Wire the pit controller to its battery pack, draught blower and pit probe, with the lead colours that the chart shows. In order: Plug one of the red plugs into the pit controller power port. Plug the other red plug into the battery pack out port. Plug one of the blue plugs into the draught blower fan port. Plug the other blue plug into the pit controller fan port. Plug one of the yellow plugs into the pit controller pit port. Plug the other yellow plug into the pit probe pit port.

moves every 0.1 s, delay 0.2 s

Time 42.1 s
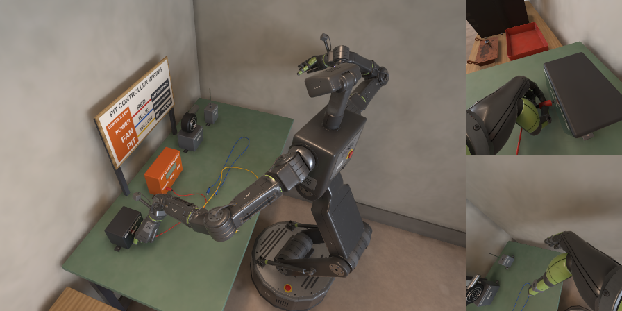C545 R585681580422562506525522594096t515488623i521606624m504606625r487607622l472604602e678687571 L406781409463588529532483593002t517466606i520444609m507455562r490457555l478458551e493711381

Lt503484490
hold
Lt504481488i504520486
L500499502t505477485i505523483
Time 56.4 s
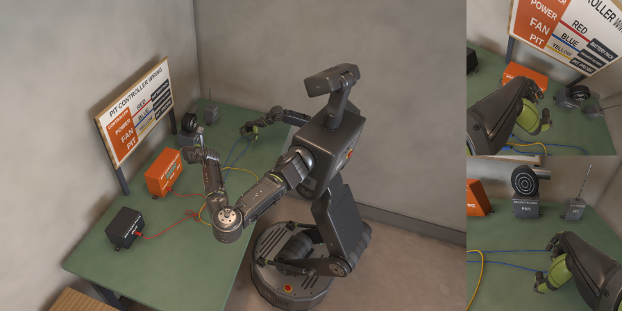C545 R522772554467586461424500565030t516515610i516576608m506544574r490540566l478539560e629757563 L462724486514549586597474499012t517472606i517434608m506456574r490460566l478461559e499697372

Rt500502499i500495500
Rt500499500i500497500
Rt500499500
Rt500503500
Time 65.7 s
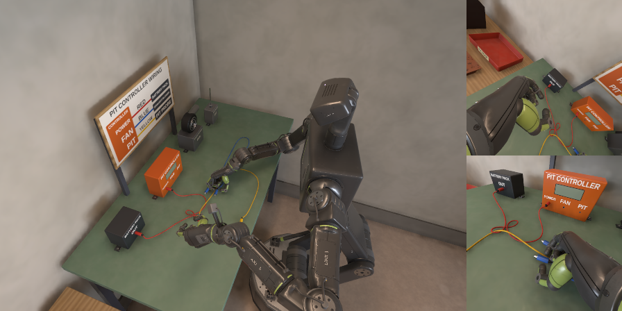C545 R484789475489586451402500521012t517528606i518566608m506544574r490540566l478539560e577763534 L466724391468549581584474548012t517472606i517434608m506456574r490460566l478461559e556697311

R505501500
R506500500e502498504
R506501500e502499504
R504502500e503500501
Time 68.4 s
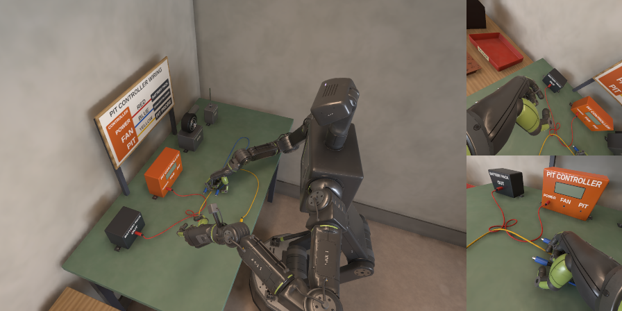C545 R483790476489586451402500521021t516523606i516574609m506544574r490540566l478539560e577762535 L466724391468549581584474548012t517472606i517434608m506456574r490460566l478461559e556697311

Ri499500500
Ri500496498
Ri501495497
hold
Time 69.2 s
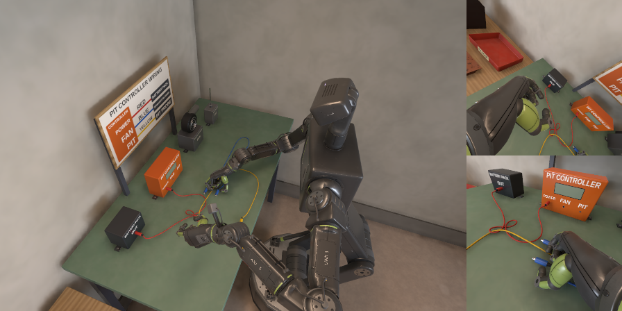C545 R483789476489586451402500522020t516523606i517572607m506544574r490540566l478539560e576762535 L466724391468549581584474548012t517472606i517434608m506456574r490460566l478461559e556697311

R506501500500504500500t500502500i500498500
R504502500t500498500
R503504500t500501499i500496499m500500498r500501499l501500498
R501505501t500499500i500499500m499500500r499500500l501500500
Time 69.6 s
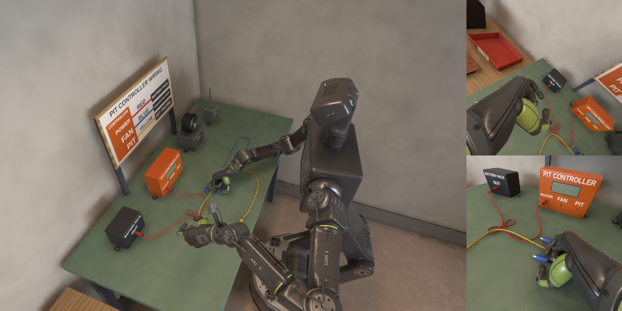C545 R485790475487586452404500526015t517526606i518567608m506544574r490540566l478539560e579764533 L466724391468549581584474548012t517472606i517434608m506456574r490460566l478461559e556697311

R501504501t500503499i500497499m500500499r500500499l500500499
Rt500502501i500502501m500500501r500500501l500500501
R501502500m500500501
Ri500503501
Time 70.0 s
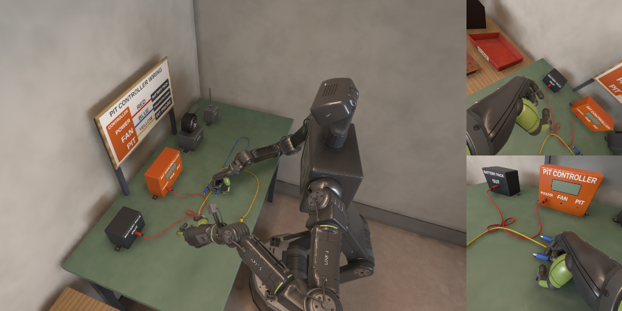C545 R486791475486587452404500527013t517527606i518565607m506544573r490540565l479539559e580764533 L466724391468549581584474548012t517472606i517434608m506456574r490460566l478461559e556697311

Rr500500501
hold
Ri499501500m500500501
Rt500499501
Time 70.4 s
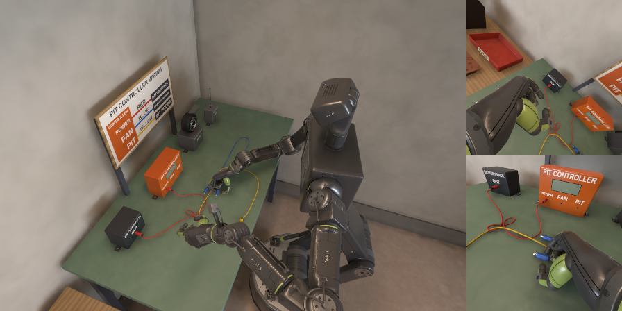C545 R486791475486587452404500527012t517528606i518567608m506544574r490540566l479539560e580764533 L466724391468549581584474548012t517472606i517434608m506456574r490460566l478461559e556697311

hold
hold
Ri499500500
Rt500504500i501495500
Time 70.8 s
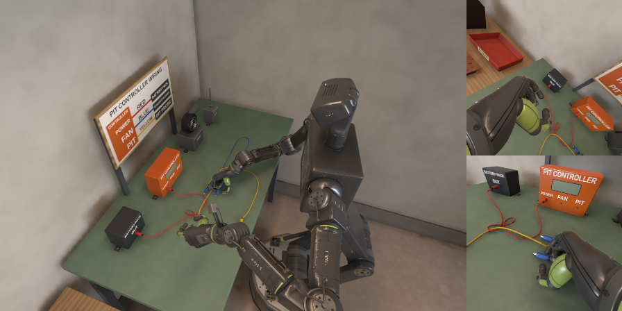C545 R486791475486587452404500527013t518528606i517567608m506543574r490540566l479539560e580764533 L466724391468549581584474548012t517472606i517434608m506456574r490460566l478461559e556697311

R501502501
R501501501t500504500i501495500
Ri501495500
Ri500495500
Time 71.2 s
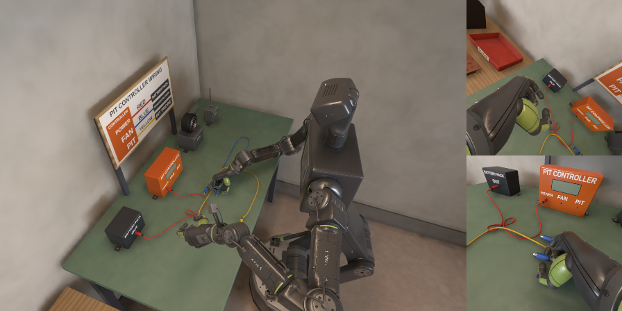C545 R486791475486587452404500527008t518531606i518564608m506543575r490540566l479539560e580764533 L466724391468549581584474548012t517472606i517434608m506456574r490460566l478461559e556697311

Rt499501500i500495500
Rt500502500i501494500
Rt500503500i500499499
Rt500499500i500498499
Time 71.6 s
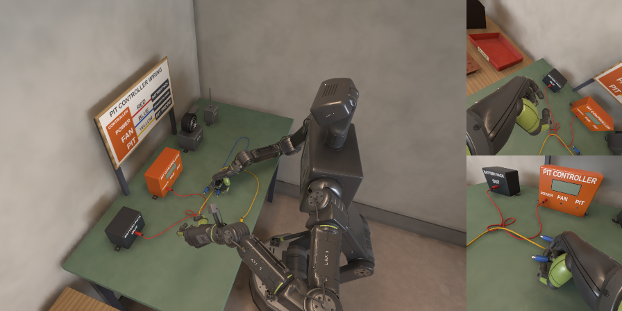C545 R486791475486587452404500527004t517533606i518559609m506543574r490540566l479539560e580764533 L466724391468549581584474548012t517472606i517434608m506456574r490460566l478461559e556697311

Rt500502499i500496498m500500499r500500499l500500499
Rt500504497i501494497m500500497r500500497l500500497
Rt500504498l501500497
Rt500504498m500500497r500500497
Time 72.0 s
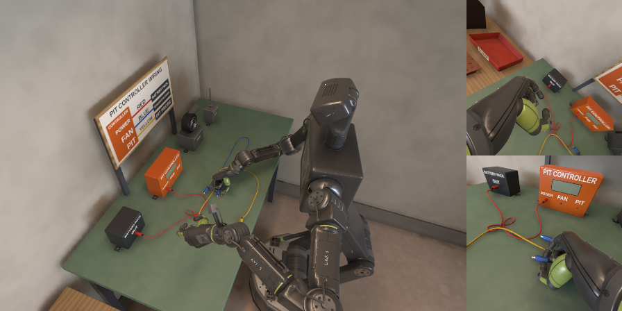C545 R486791475486587452404500527002t518533606i518558608m506543574r490540566l479539559e580764533 L466724391468549581584474548012t517472606i517434608m506456574r490460566l478461559e556697311

R502498500i501495498m500500497r500500497l501501498
R502496500m500500497r500500497l500500498
R501492501m500500497r500500497l500500498
R500488501t500502499i500497499m500500497r500500497l500500498
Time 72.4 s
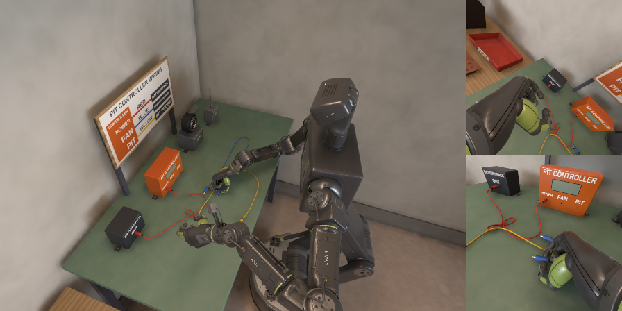C545 R486791475487587452404500527001t517534606i519557608m506544570r490540562l479540556e580764533 L466724391468549581584474548012t517472606i517434608m506456574r490460566l478461559e556697311

R501484501r500501499l500501499
R501481501r499502500
R501482501m500500501
R501484501
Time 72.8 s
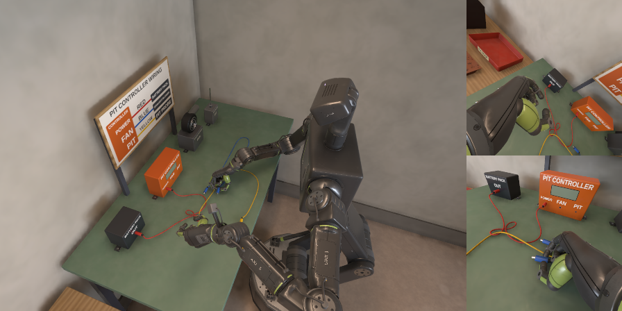C545 R486785475487587452404500527002t517534606i518557608m506544566r490540559l479540554e578764533 L466724391468549581584474548012t517472606i517434608m506456574r490460566l478461559e556697311

R501490501
hold
hold
hold
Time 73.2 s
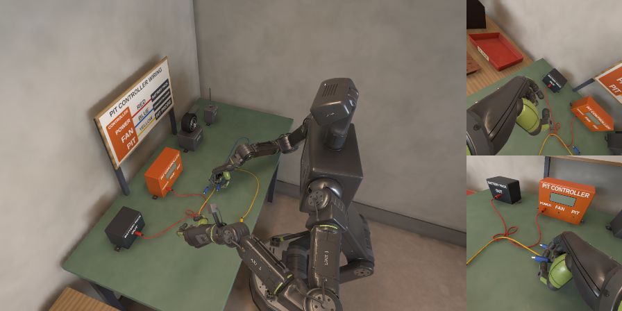C545 R486780475487586452404500527002t517534606i518557608m506543567r490542560l478540554e576763534 L466724391468549581584474548012t517472606i517434608m506456574r490460566l478461559e556697311

hold
R502494509499504500500t500504498i501495497r500500501l500500501
R502489517498509499500t501507497i502492496m500501499r500500499l501500500
R502485524498513499500m500501498r500501498l500501498
R502483528497515498500t501508496i501492496m500500497e504497506
R502483530496516498500m500500497r500501497l500501498e503497506
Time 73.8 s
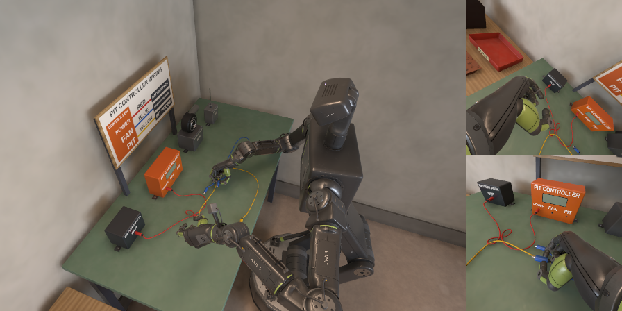C545 R486777480483586451406502535001t518534606i519557608m506544567r490542560l479541554e577763534 L466724391468549581584474548012t517472606i517434608m506456574r490460566l478461559e556697311

R502485530497517498500m500501498e503499503
R503489529497518498500t501509496i502492496e503501501
R502492528497518498500l500500499
R502496527497517497500t501508496m500500499
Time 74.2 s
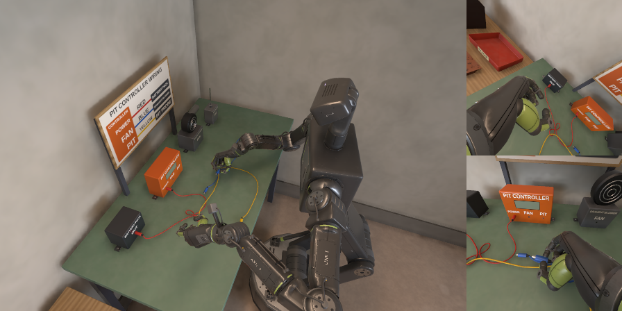C545 R486771493473584453419506558002t518534606i519556608m506545563r490543557l478542552e579762536 L466724391468549581584474548012t517472606i517434608m506456574r490460566l478461559e556697311

R502498526496517497500
R502500525496518498500i500492496
R502501525497518498500
R502501525497517498500
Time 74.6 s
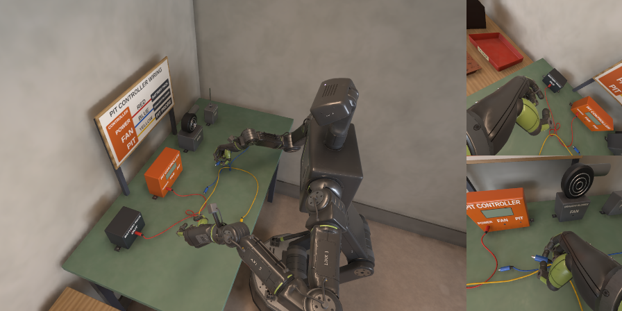C545 R486769504464583457437513577002t518534606i520556608m506545563r490543556l478542551e580763536 L466724391468549581584474548012t517472606i517434608m506456574r490460566l478461559e556697311

R501501525497517498500
R501501525497518498500
R501501525497518498500e496500497
R502501525496518498500
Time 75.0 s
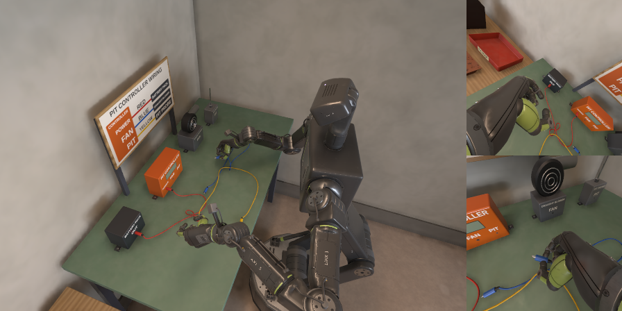C545 R486770515456582463460519590002t518534606i518556608m506545562r490543556l478542551e581764533 L466724391468549581584474548012t517472606i517434608m506456574r490460566l478461559e556697311

R502500525496518498500
R502501524497517497500
R501501524497517497500
R501501525497518498500
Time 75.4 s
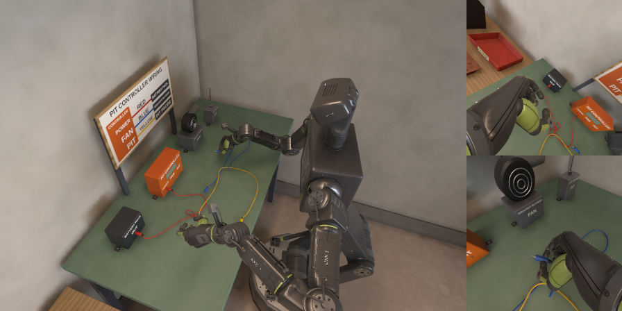C545 R487771526450582472487525596002t518534606i518556608m506545562r490543556l478542551e579765532 L466724391468549581584474548012t517472606i517434608m506456574r490460566l478461559e556697311

R501500525497518498500
R501500524497517498500e489497499
R501501524497517498500e489496500
R500503524497517498500e488496499
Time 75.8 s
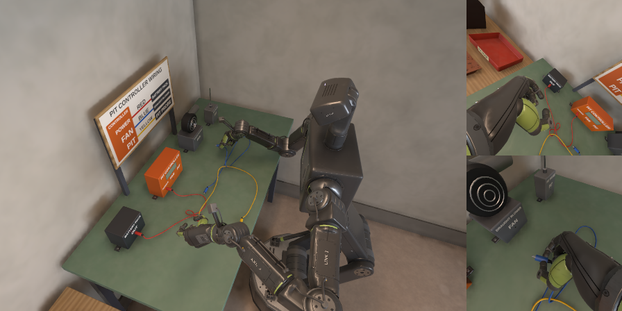C545 R487771537446582482513530595002t518534606i518556608m506545562r490543556l478542551e574765529 L466724391468549581584474548012t517472606i517434608m506456574r490460566l478461559e556697311

R496504522497515498500
R489509519498512499500
R483514516498509499500
R479516513499505499500t501509496
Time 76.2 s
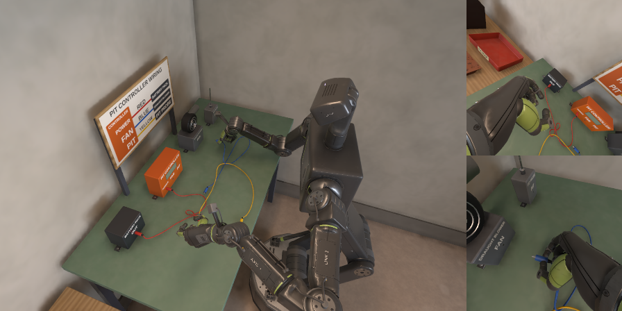C545 R485773548446584491536533587002t518534606i518556608m506545562r490543556l478542551e569763529 L466724391468549581584474548012t517472606i517434608m506456574r490460566l478461559e556697311

R479516509500503500500t501511495i502490495
R484513507500502500500t501512493i503489493
R490509505500501500500t501514492i503487492
R496504502t501513493i499488493r500501499
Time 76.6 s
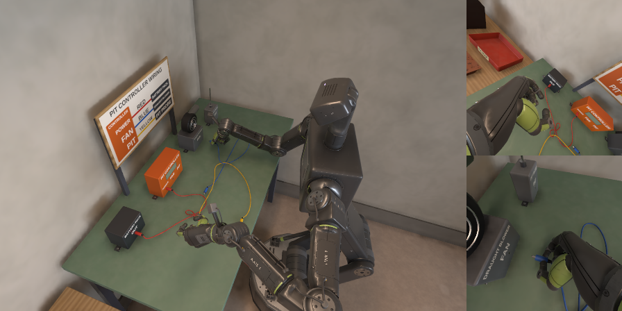C545 R476781553446584494543534584001t518535606i519556608m506545562r490543556l478542551e562761527 L466724391468549581584474548012t517472606i517434608m506456574r490460566l478461559e556697311

Rt502508496i496493497
hold
R501499501
hold
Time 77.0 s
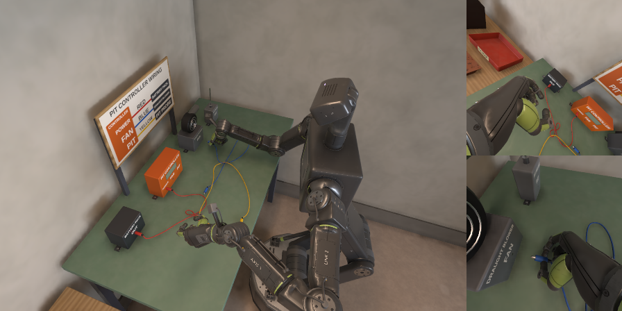C545 R474783553446584494544534583001t517534606i520556608m506545562r490543556l478542551e560760526 L466724391468549581584474548012t517472606i517434608m506456574r490460566l478461559e557697311

hold
hold
R493500502499499498500
R486501504498498497500
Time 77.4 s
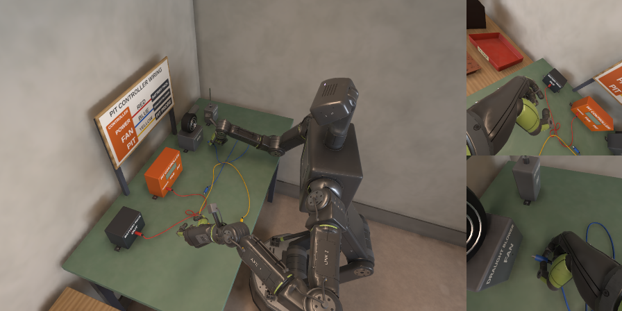C545 R474783554446584494544534583001t518534606i519556608m506545562r490543556l478542551e560760526 L466724391468549581584474548012t517472606i517434608m506456574r490460566l478461559e556697311

R487502503499498497500
R492501503499498497500
R497499502
hold
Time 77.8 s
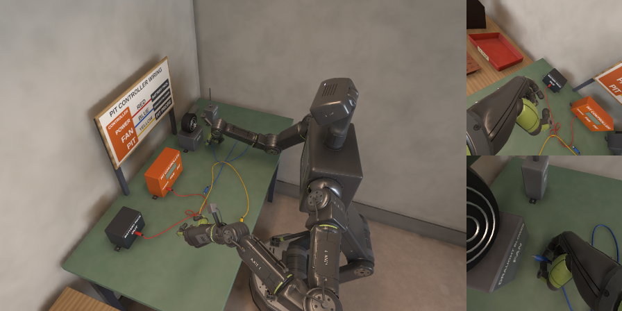C545 R469784554450586491543533584001t518534606i519556608m506545562r490543556l478542551e555757526 L466724391468549581584474548012t517472606i517434608m506456574r490460566l478461559e556697311

hold
hold
hold
hold
hold
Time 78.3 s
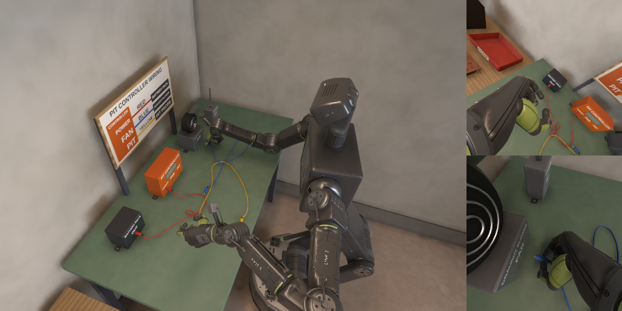C545 R469784555451587490543534584001t518534606i519556608m506545562r490543556l478542551e554756526 L466724391468549581584474548012t517472606i517434608m506456574r490460566l478461559e557697311

R498500502500499499500
R495499503499497498500
R493499504499496497500
R492498505499497497500
R493499504499498498500
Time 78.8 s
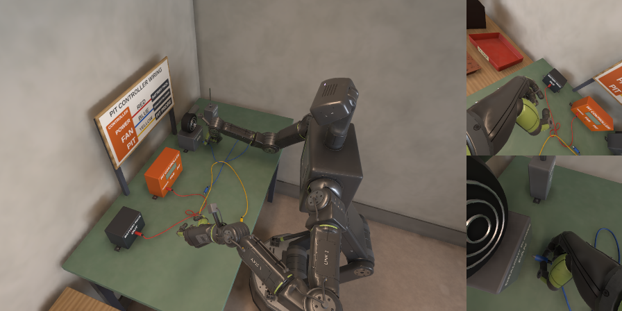C545 R468784555453587489542533585001t518534606i519556608m506545562r490543556l478542551e552755527 L466724391468549581584474548012t517472606i517434608m506456574r490460566l478461559e557697311

R493499503
R494499503
R495499503
R497499502t502509495
